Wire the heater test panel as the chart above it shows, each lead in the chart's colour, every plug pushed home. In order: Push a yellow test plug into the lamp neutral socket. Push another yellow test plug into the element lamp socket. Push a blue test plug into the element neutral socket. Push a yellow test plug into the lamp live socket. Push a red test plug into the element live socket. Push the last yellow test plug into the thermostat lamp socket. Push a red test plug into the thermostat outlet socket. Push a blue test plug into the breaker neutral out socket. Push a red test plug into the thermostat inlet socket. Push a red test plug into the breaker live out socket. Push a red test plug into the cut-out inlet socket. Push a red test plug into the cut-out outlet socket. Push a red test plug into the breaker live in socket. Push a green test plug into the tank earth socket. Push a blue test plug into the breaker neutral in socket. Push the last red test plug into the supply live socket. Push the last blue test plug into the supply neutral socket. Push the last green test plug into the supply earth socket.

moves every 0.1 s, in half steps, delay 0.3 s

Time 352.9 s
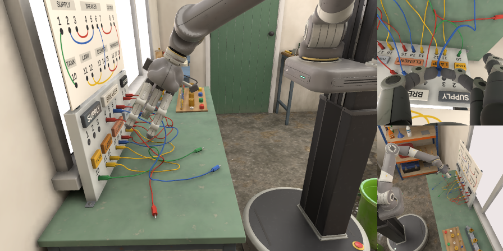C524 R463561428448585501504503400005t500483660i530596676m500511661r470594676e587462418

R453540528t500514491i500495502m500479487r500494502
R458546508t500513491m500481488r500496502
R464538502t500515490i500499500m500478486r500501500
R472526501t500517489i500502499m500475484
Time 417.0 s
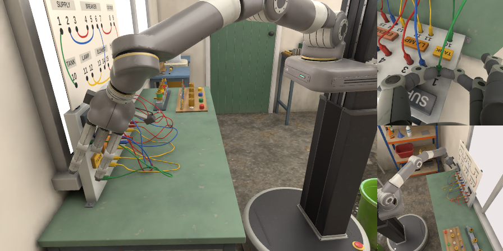C524 R437571395447580529499534406004t500483659i530594677m500511662r470594676e550490432

R528510505500486502500t500499499i500520489m500505499r500517491
R522512505500486502500i500522486m500503499r500517490
R514510505i500517488r500515489
R506504502500498500500i500511491m500500499r500513490
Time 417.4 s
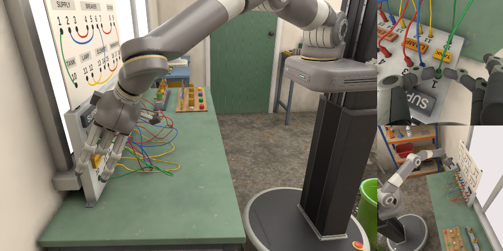C524 R441572396444579526506534406016t500479658i530606671m500518661r470605671e553481433

Ri500507494r500510492
Rt500504500i500504497m500496500r500507495
Rt500505500m500495500
Rt500505500m500495500
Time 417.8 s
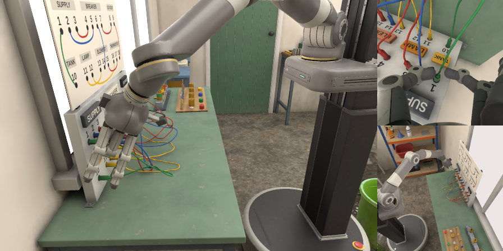C524 R443574396443578524509535407016t500479658i530622659m500518660r470621659e554478434

Rt500501499m500497498r500499501
Rt500506496i500497503m500490494r500496503
Rt500500499i500499500m500498499r500499500
Rt500504498i500497502m500493497r500497503
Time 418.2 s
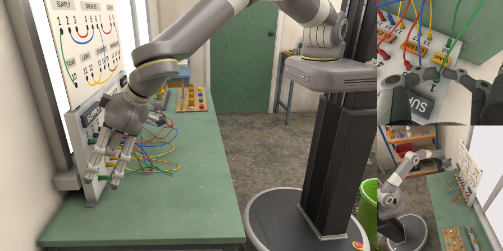C524 R443574396443579524509535407006t500484658i530625657m500513660r470625657e554478434

Rt500506497i500494505m500491496r500492506
Rt500505498i500492506m500492497r500492506
R494498500t500504499i500492506m500495499r500490508
R488498499t500504499i500492506m500495498r500496503
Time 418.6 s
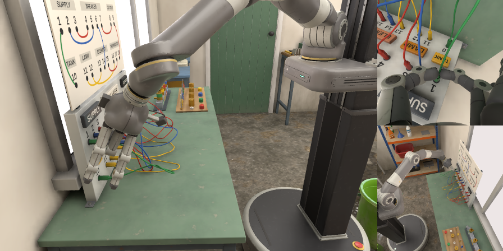C524 R443574396443579524509535407000t500486656i530621660m500508657r470622659e554478434

R484498501t500510495i500492505m500486492r500501499
R480498501t500516490i500492505m500477484r500501499
R478498501t500517490i500492505m500475483r500501499
R476496501i500492505r500501499
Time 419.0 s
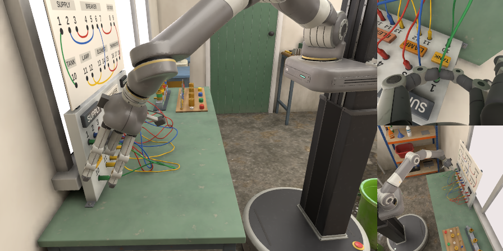C524 R442574396443579524509535407000t500487656i530611667m500507657r470609669e553479434

R472496501i500492505
R466496500i500492504r500502498
Rm500477484
R466494500t500513493m500480488
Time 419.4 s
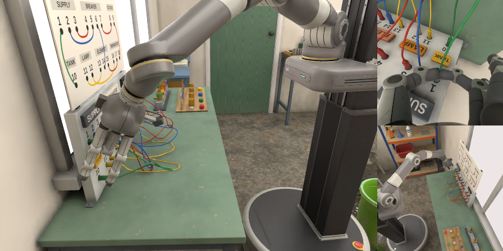C524 R441574396443579524509534406000t500488655i530602673m500506656r470605672e552481434

Rt500511495i500501500m500483491r500507496
Rt500509496i500504498m500486493r500509494
Rt500508497i500505497m500488494r500509494
R468494501t500504499i500509495m500493497r500510493
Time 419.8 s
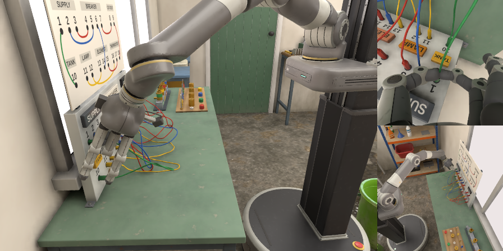C524 R441574396443579524508534406000t500488655i530597675m500506656r470603674e552482434

R472494501t500496501i500516490m500505501
R480492501t500489503i500519487m500514504r500515488
R490492502t500488504i500518487m500516505r500511491
R504486502t500488504m500515504
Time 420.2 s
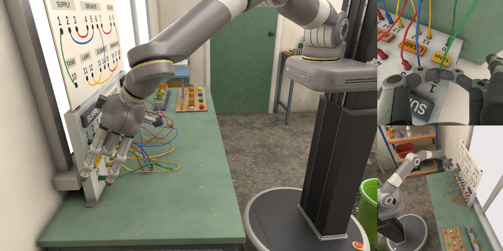C524 R441574396443579524508534406000t500487655i530607670m500506656r470611668e552481434

R524482503t500490504m500506501r500508493
R536470500t500496501m500501500r500505496
R542456498498500498500t500501500r500505496
R544438504494502498500
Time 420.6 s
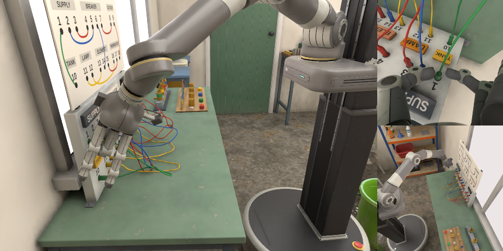C524 R442572396442578524509535407024t500475658i530625657m500523661r470620662e554477434

R548424510490502498500
R549416524484504495500r500502498
R550418540480506495500
R547424560480506495500
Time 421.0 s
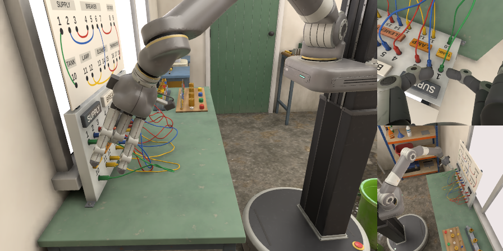C524 R452559396443580520509530405023t500476658i530625657m500522660r470623659e562461438

R547432578482506493500t500496500m500503500
R546442596484506493500t500488500m500512500
R543450608486506495500t500484506m500520511
R541452616488506495500t500481515m500520516
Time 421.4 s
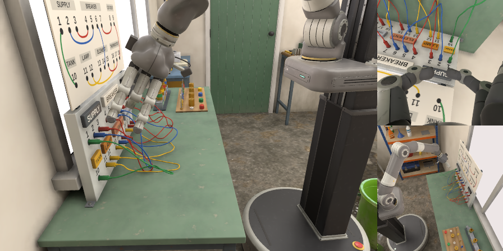C524 R463542408446583510506516401023t500476658i530625657m500522660r470623659e572441454

R541454616490506496500t500485515
R537460604490506496500
R530466587492506496500m500501502
R521474563494504496500
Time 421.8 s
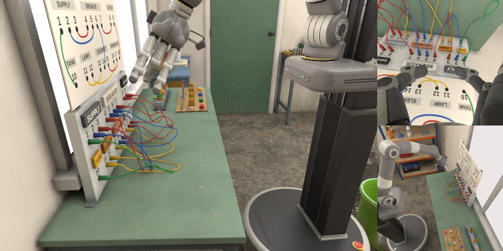C524 R473531432448585504502506400064t500457670i530625657m500545675r470623659e586426472

R514484543
R505492522t500501499
hold
hold
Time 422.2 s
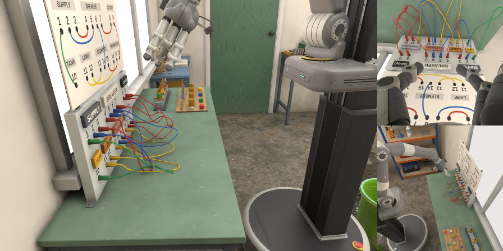C524 R479525447449586500500500400070t500452675i530625657m500546677r470623659e595422481

hold
hold
hold
hold
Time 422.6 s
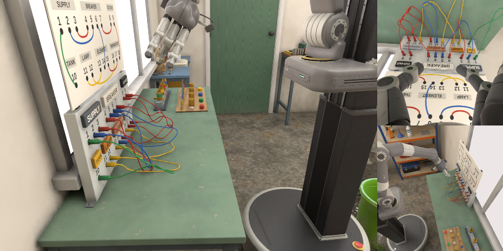C524 R479525448450586501500501400070t500452675i530625657m500546677r470623659e595422482

hold
hold
hold
hold
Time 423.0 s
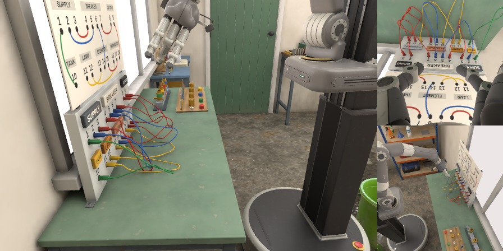C524 R479525448450586501500501400070t500452675i530625657m500546677r470623659e595422482

hold
hold
hold
hold
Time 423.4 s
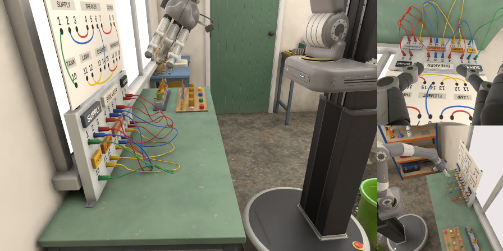C524 R479525448450586501500501400070t500452675i530625657m500546677r470623659e595422482

done
